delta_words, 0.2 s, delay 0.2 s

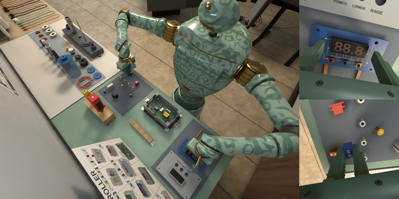R -140 676 600, -1 100 0, -63 -1 -78, 15. L 219 711 102, 0 100 -1, -71 1 70, 86. Base. Camera 1616, 0 86 51, 100 0 0

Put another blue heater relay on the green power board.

R right 66 up 28 near 68 cw 2 close 15 L down 1 near 1 B500500500
